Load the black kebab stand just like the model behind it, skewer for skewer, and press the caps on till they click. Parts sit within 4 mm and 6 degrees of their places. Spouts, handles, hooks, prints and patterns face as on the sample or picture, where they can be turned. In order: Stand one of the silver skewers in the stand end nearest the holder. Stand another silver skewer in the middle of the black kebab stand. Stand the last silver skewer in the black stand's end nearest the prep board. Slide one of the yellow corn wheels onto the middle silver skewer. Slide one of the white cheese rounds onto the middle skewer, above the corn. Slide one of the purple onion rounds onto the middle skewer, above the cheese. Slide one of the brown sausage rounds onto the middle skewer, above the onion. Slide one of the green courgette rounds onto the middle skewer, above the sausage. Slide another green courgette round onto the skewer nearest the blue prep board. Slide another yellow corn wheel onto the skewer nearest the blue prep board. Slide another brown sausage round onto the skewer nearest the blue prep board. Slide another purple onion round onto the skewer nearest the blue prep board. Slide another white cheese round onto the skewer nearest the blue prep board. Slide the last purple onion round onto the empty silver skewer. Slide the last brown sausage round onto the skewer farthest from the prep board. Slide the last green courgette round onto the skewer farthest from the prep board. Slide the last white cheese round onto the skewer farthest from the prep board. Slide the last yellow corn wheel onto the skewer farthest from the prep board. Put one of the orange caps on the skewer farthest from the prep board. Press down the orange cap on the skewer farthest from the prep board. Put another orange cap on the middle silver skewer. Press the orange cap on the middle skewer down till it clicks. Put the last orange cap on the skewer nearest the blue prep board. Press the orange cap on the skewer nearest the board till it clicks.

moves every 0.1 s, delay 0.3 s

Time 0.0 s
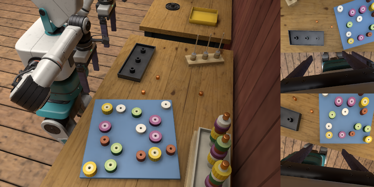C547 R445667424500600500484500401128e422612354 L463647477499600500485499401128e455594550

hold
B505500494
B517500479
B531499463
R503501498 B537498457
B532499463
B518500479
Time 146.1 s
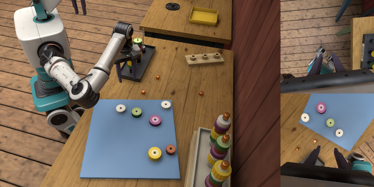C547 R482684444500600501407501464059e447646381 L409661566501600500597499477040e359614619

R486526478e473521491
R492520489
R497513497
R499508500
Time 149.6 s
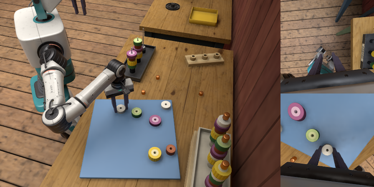C547 R474714421500600500407500464045e422662369 L409661566501600500597499477040e359614619

R513460517
R516463530
R516469540
R512473545
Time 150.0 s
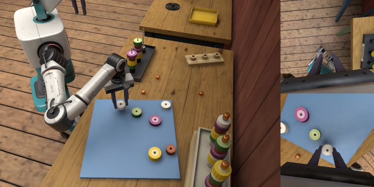C547 R475704422500600500407500464045e426660370 L409661566501600500597499477040e359614619

R508474547e534469526
R505474547e530467529
R504473547
R504474548
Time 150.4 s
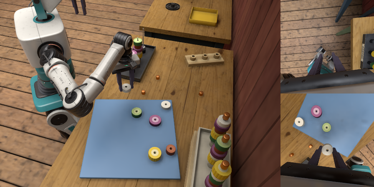C547 R482690438500600499407500464045e444648379 L409662566501600500597499477040e359614619

R505474548
R504474548
R504475548
R505476548e513475543
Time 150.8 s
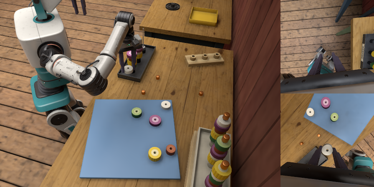C547 R484679456500600499407500464045e457634393 L409662566501600500597499477040e359614619

R504479547e509476543
R504488541
R503498533
R502505518
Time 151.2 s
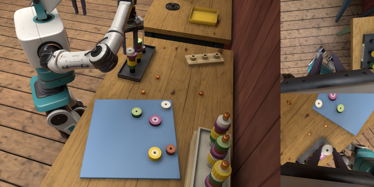C547 R486668477500600499407499464045e465623412 L409661566501600500597499477040e359614619

R501508506
R500507500
R500505499
hold
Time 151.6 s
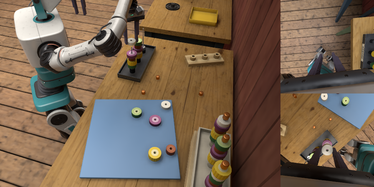C547 R487665494500600499407500464045e468619425 L409662566501600500597499477040e359614619

hold
hold
R500506500
R499512500
